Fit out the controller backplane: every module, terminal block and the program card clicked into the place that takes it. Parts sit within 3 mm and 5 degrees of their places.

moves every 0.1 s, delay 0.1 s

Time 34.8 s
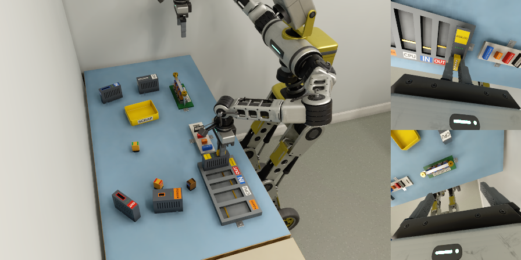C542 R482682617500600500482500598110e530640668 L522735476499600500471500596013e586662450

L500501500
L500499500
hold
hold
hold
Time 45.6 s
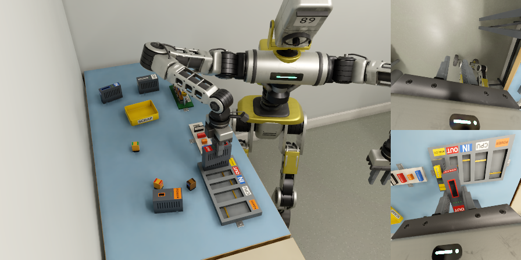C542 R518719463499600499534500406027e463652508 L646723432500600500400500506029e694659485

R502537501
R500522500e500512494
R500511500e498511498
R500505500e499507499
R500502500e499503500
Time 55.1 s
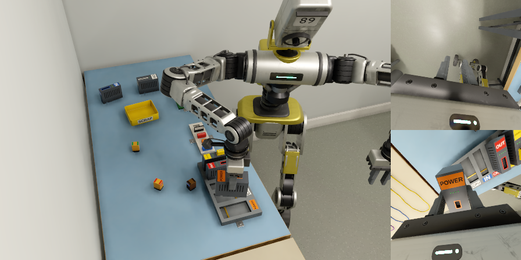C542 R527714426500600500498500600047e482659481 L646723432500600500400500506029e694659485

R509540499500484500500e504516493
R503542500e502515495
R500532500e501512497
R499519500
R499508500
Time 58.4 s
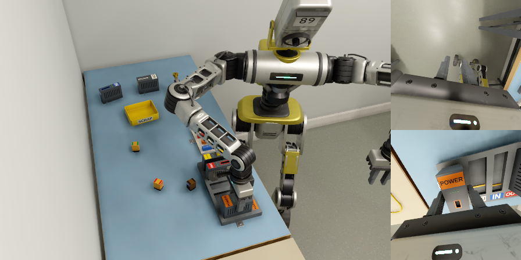C542 R532741425500600500472500596053e484671477 L646723432500600500400500506029e694659485

R500465500
R500459500
R500462500
R500477500
hold
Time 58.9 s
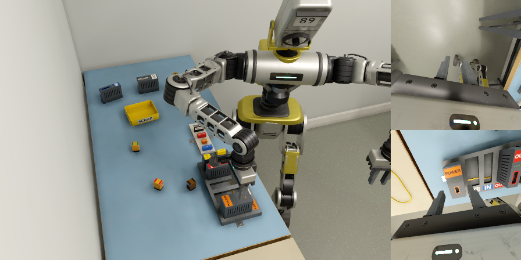C542 R532723425500600499472501596053e483663478 L646723432500600500400500506029e694659485

hold
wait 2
B500500499
B499500493
B499500482
B498500469
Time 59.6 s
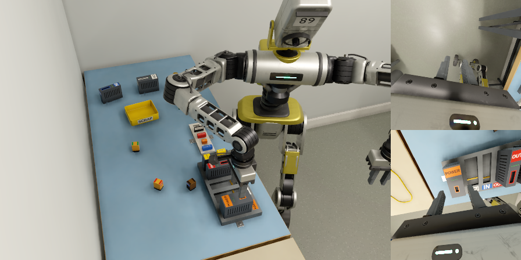C542 R531723426500600500472500596053e483663479 L645723432500600500400500507029e693659484

R498500500 L499500499 B497500457
Re500496501 B496500447
L499500500 B496500439
R500500501 L499500500 B496500432
L499500500 B495501428
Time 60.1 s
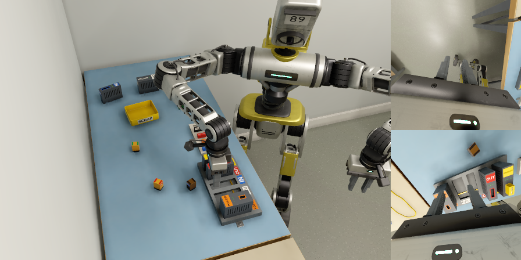C542 R508723440500600499492500600053e471662506 L621723423500600500404500527029e676659463

B495501426
B495500426
B495500429
B496500435
B496500442
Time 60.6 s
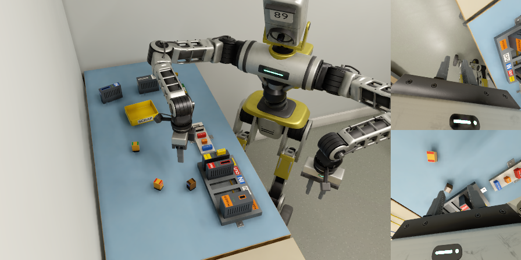C542 R484723465500600500518500598053e465662535 L588723420500600500414500551029e655659446

B497500451
B497501461
R500500499 L501500500 B498501473
B499500486
R501500499 L502500499
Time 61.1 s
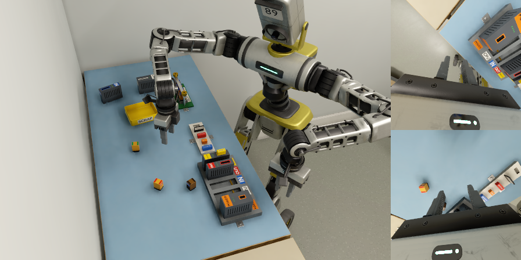C542 R471723486500600500535501594053e465662558 L566723423500600500424500565029e636659436

R501500499
hold
hold
hold
R489501515500509500500 L509494485
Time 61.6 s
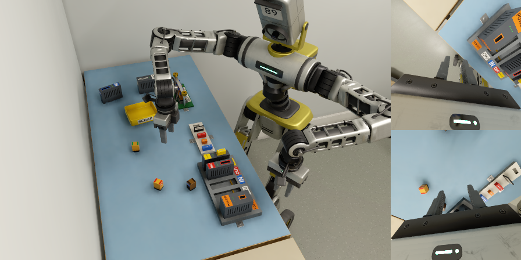C542 R472723486500600500535500594053e465662558 L567723423500600500424500565029e637659436

R477501530500519500500 L518487471
R469502541500526500500 L521485468
R465502546500529500500 L518486470
R463503548500530500500 L511492481
R463503548500531500500
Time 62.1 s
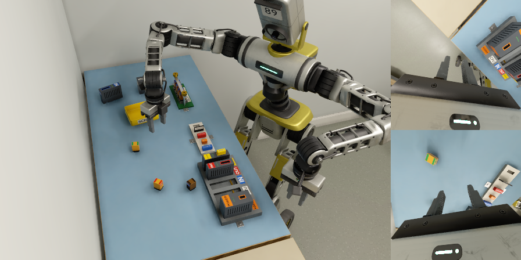C542 R459723503499600500566501575053e462664575 L575717409500600500424500565029e641660437

R464502548500531500500e502505541
R464502548500531500500e505503539
R463503548500530500500
R463503548501530500500 L500500500
R463502548501530500500
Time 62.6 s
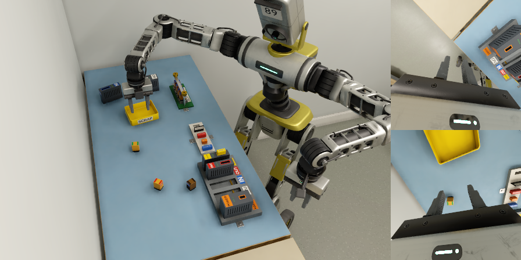C542 R439725530500600499597501524053e464667598 L576717408500600500424500565029e641660437

R464502547500530500500
R464502547500531500500
R463503548501531500500
R463503548501530500500
R463502548500530501500
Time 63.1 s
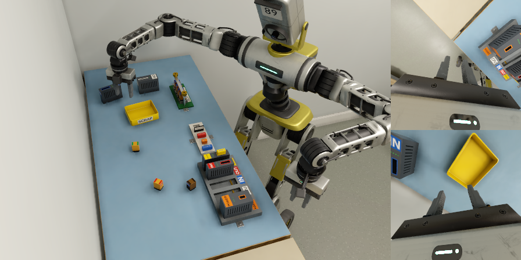C542 R417726559500600500592500460053e468673611 L576716408500600500424500565029e641660437

R463503548500530501500
R465504546500530500500
R470505538500525500500e496496489
R477507529501519501500
R486508516501510501500
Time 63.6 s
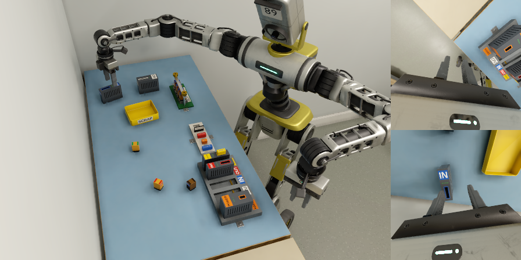C542 R399729584500600499559499419053e466672608 L575716408500600500424500565029e641660437

R496510504
R499508499
R500504500
hold
hold
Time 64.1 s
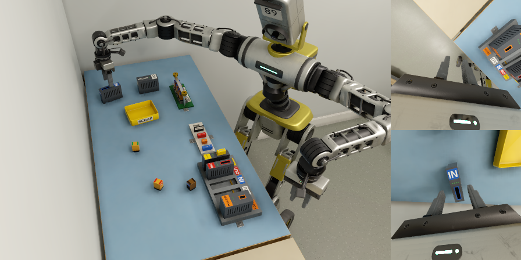C542 R396732586500600500554500416053e466673607 L576716408500600500424500565029e641660437

R500500499
hold
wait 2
R500513500
R500525499
R500527499 L500500500
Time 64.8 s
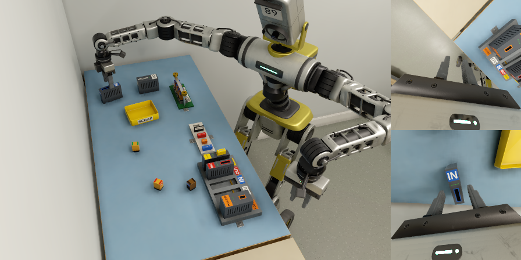C542 R397736586500600500554500416053e466674607 L576716408500600500424500565029e641660437

R500522500
R500512500
hold
R500500500
R500500500500500500460
R500500500500500500460
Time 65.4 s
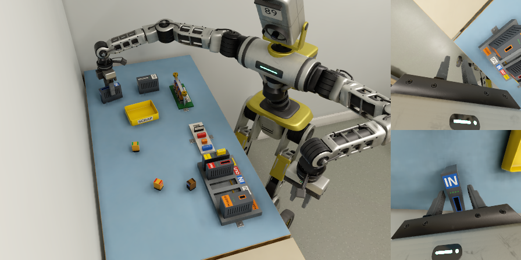C542 R397744586500600500554500416053e465677605 L576716408500600500424500565029e641660437

R500500500500500500460
R500500500500500500473
hold
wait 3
R500483500
R500464500
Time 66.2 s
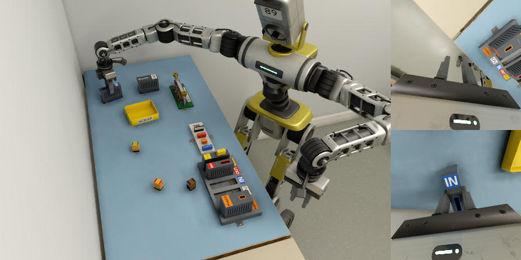C542 R397743586500600500554500416027e465677605 L576716408500600500424500565029e641660437

R502449499
R505443495500497500500
R516449484500490500500
R528462471500482500500
R537478462500476500500
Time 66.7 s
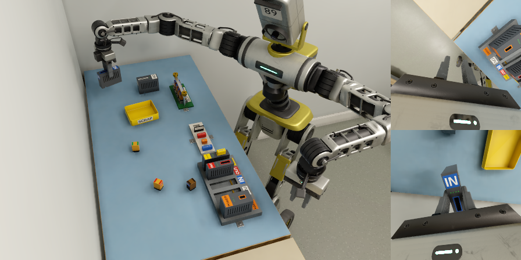C542 R401717581499600500563500422027e467671609 L576716408500600500424500565029e641660437

R542492457500473499500
R544499455500472499500e502499504
R544501455500472499500e500496499
R544500454500472499500e498494494
R545501454500472499500
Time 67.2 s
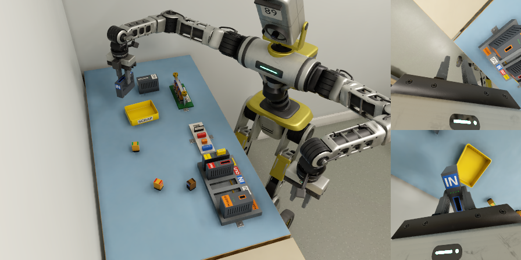C542 R426713555499600500595501468027e469669612 L576716408500600500424500565029e641660437

R545501454500472499500
R545501454499472499500
R545501453499472499500
R544501454500471499500
R544501454500471499500e493486465
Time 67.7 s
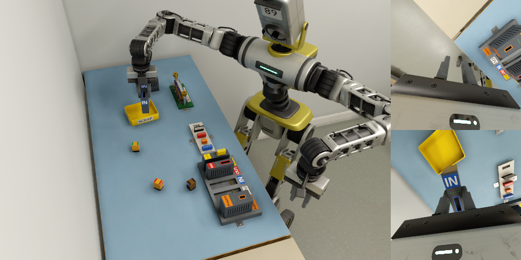C542 R448713532499600500599501516027e466666604 L576716408500600500424500565029e641660437

R545501455500472499500e495484461
R544500455500473500500
R544500455499472499500
R544500455499472499500
R543500455500473500500
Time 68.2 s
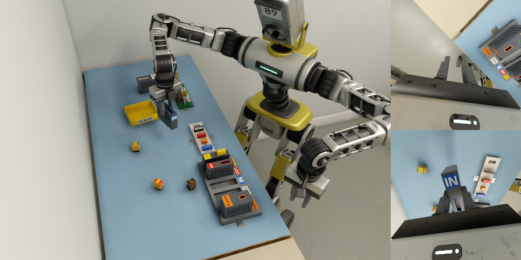C542 R475713504500600500572500569027e463658575 L576716408500600500424500565029e641660437

R543500455500472500500e510492448
R543499455500472499500e515493448
R543499456500473500500e518498449
R543500456499473500500e522500450
R543500456499472500500e527500451
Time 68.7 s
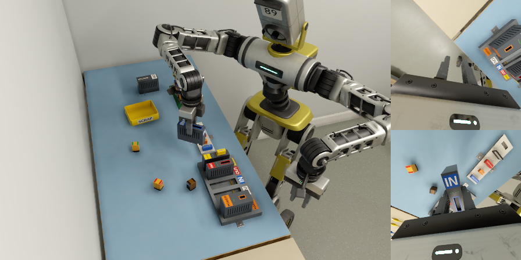C542 R496713482499600500532500595027e469656551 L576716408500600500424500565029e641660437

R543499455499472500500
R543500455500473500500
R541504457500474500500
R533519466499479500500
R522535477499485500500
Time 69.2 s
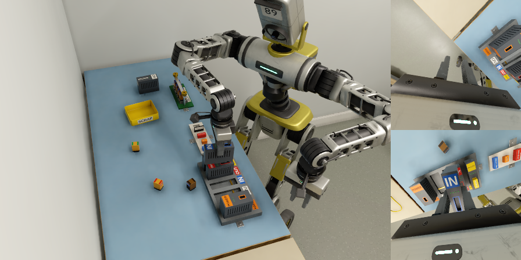C542 R521717456499600500478499598027e491661521 L576716408500600500424500565029e641660437

R509543488499492500500
R501543496
R499532500
R499518501
R499509501
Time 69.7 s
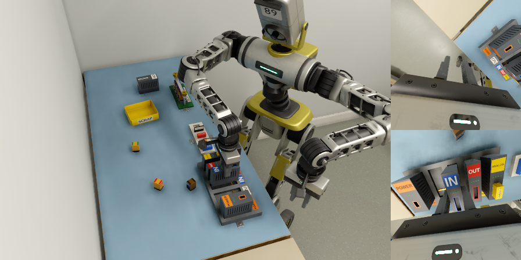C542 R524736453500600500471500596027e493671518 L576716408500600500424500565029e641660437

R499504500
hold
hold
R500501500
R500503500
R500505500
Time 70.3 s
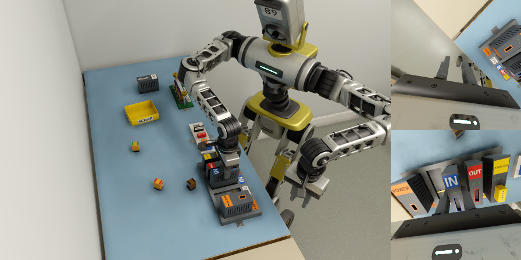C542 R524737453499600499471500596027e493672517 L576716408500600500424500565029e641660437

R500507500
R500510500
R500513500
R500517500
R500520500501500499500
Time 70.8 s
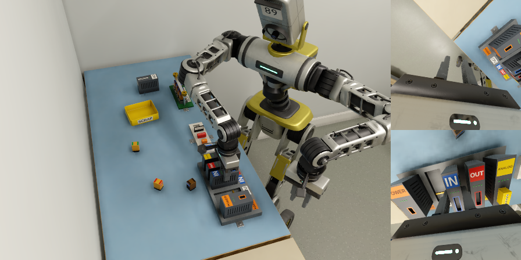C542 R524740453499600499471500596027e493674517 L576716408500600500424500565029e641660437

R500520500
R500516500
R500508500
R500500500
R500499500
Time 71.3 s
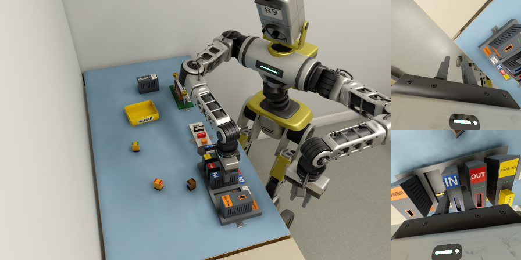C542 R523742453500600500471500596027e494674517 L576716408500600500424500565029e641660437

hold
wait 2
R500500500500500500510
R500500500500500500506
hold
hold
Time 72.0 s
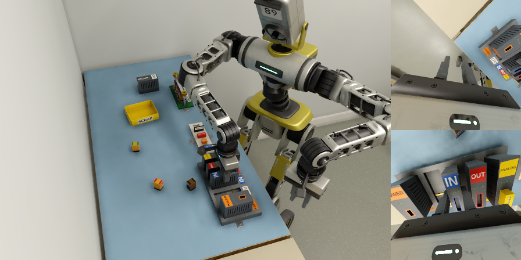C542 R523742453500600500471500596027e493674517 L576716408500600500424500565029e641660437

hold
R500501500
hold
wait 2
R500476500
R499455502500501500500
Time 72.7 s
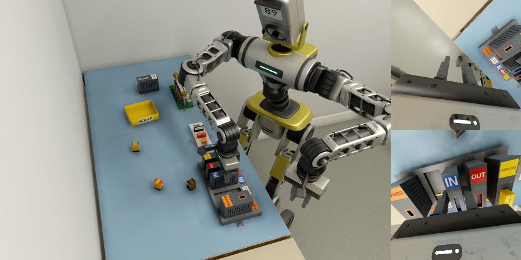C542 R523742453500600500471500596033e493674517 L576716408500600500424500565029e641660437

R493458513500508500500e488472513
R485473526501515500500
R477485539500522500500
R473493548500528500532
R471497552501531499500
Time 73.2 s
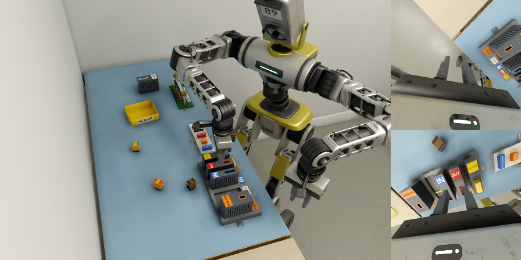C542 R518724463499600500492500600033e484662527 L576716408500600500424500565029e641660437

R470500553501531499500
R470501553501531500500
R470500553501531500500e477494555
R470501553501531500500e481496558
R470501553501532500500e485501560
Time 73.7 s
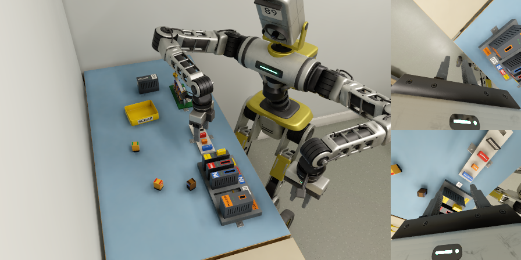C542 R502723493500600500549500587065e467658555 L576716408500600500424500565029e641660437

R469501553501532500500e490505562
R469500553501531501500e495508564
R470500553501531501500e501511564
R469501553501531500500
R469501553501531500500
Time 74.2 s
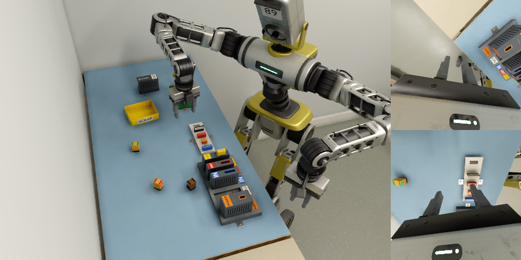C542 R484723525500600499592500539065e464664598 L576716408500600500424500565029e641660437

R469501553501531500500
R469500553501531500500
R469500553501531500500
R469501553501531501500
R469501553501531501500
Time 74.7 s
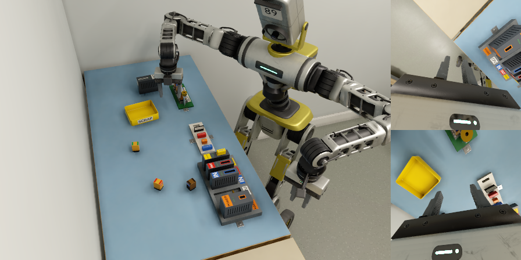C542 R467723554501600499598499480065e478680627 L576716408500600500424500565029e641660437

R469500554501531500500e530526528
R469500554501531500500e528519523
R469501553501531500500e525507519
R469501554501531500500e523493518
R468502554501531500500e520488515 Le500497501
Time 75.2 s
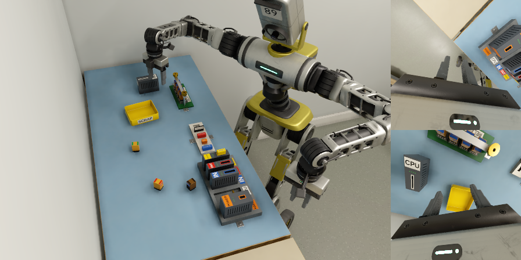C542 R451723583501600499570499429065e494686641 L576716408500600500424500565029e641660437

R469505552501530501500
R475512541501524501500
R484519529501516500500
R491518515501508500500
R497512505
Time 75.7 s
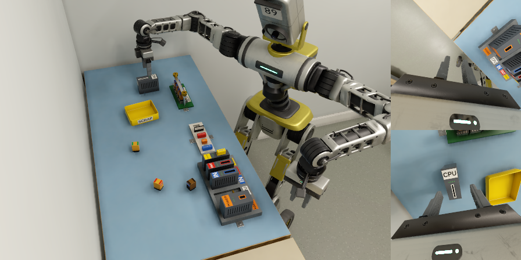C542 R440729604501600499535499406065e499685644 L576716408500600500424500565029e641659438

R499507500
R500504500
hold
hold
hold
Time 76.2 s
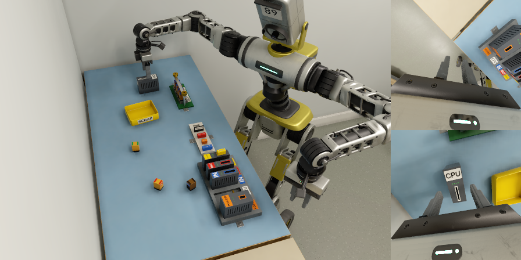C542 R439732605500600500533500406065e499685644 L576716408500600500424500565029e641659438

R500513500
R500525499500501500500e501504500
R500526500
R499521500
R500513500
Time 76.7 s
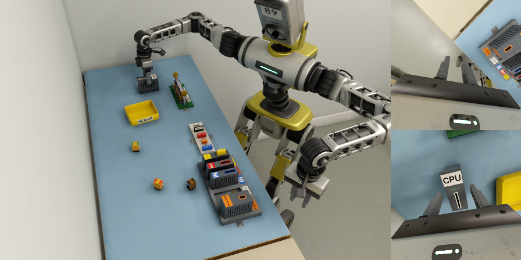C542 R439742605500600500532500405065e499685644 L576716408500600500424500565029e641659438

hold
hold
R500500500500500501460
R500500500500500500460
R500500500500500500460
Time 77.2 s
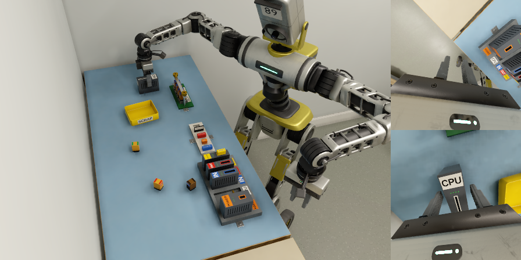C542 R439744605500600500532500405065e499685644 L576716408500600500424500565029e641659438

hold
hold
R500500500500500500460
R500500500500500500490
R500500500500500500490
R500500500500500500490
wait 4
R500483500
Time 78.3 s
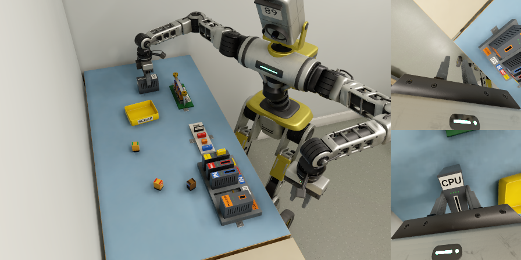C542 R439744605500600500532500405041e499685644 L576716408500600500424500565029e641659438

R500464500
R501448498500499500500e496499498
R504442494500496500500e493491497
R511449479500489500500e491487496
R520462463500480500500e486491492
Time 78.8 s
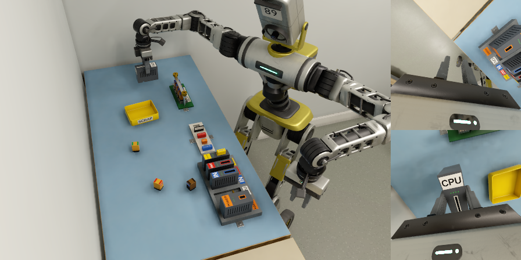C542 R439724604499600500535500406041e498683644 L576716408500600500424500565029e641660438

R526478452500474500500e483496489
R529492447500471499500e479497485
R530499445500470499500
R531500444500470500500
R531500444500470500500
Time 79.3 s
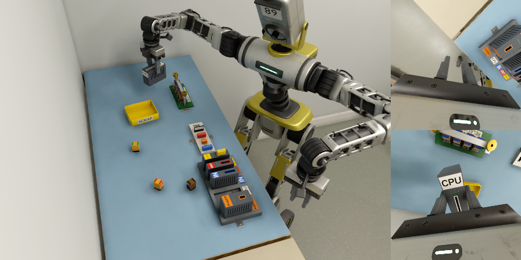C542 R453713578500600500574500433041e488680637 L576716408500600500424500565029e641659438

R531500444499470499500
R530500444499470499500
R530500444499470500500
R531500444500470500500
R531500444500470499500e474490443
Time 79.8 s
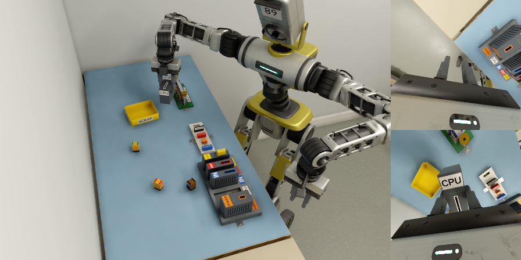C542 R470713547499600500599501485041e471675617 L576716408500600500424500565029e641659438

R530499444499470499500e481487439
R530499444499470500500
R530499444499470500500
R530499444499470500500
R530500445499470500500
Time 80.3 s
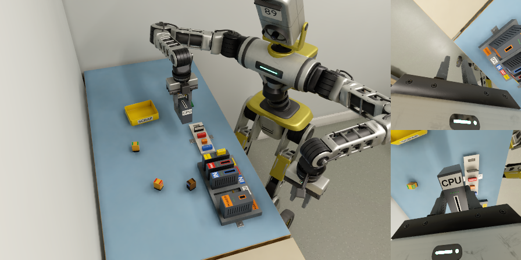C542 R487713516500600500591500542041e461671582 L576716408500600500424500565029e641660438

R530500445500470500500
R530500444500470500500
R529500444499470500500
R529499444499470500500
R529499444499471500500e532495450
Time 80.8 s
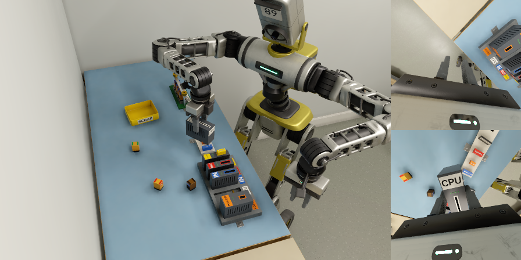C542 R503713485500600501553499585041e468670547 L576716408500600500424500565029e641660438

R529500444499471500500
R528499444499470500500
R528500445499470500500
R527502447499472500500
R522516456499477500500
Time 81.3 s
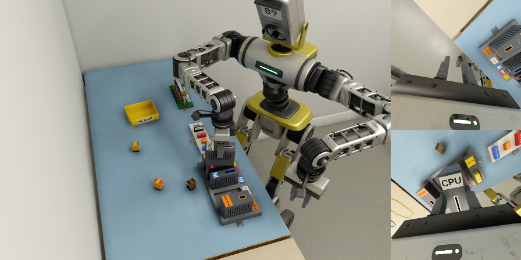C542 R520713455500600501498499600041e491668520 L576716408500600500424500565029e641659438

R515532468499483501500
R505542482499491501500
R499544493499497500500
R497534499499500500500
R497520500
